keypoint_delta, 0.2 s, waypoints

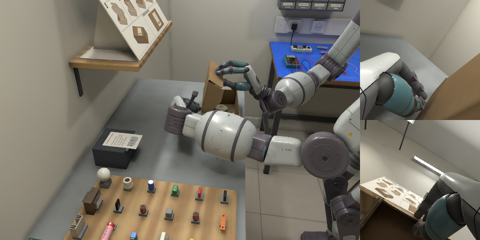R 152 484 1045, -100 -1 10, 1 -100 0, 10, tips 21 43 153, 28 73 157, 5 74 156. L 63 620 1038, 66 47 59, 67 0 -74, 0, tips 21 -54 153, 30 -68 155, 6 -64 154. Base. Camera 1467, -1 55 84, 100 1 0

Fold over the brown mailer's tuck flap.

R488513502500510500500494500t500492499i501507497m501504497 L500500499499500500499500500t500498500i500502499m500501500 B500501500
